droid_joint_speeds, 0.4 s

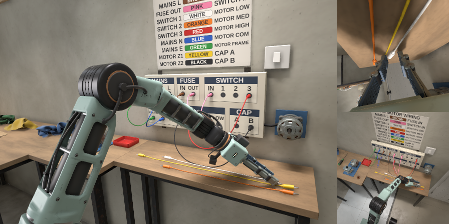R joints 8 27 -5 96 -63 42 99, 613 -299 26, 31 -70 -64, 92 40 1, 30. Torso joints 88. Base. Camera -86 -352 412, 83 50 -23, 50 -86 -6

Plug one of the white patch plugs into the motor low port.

[0.00, 0.01, 0.00, -0.01, 0.00, 0.01, -0.01, 1.00, 0.000, 0.000, 0.000, 0.000]
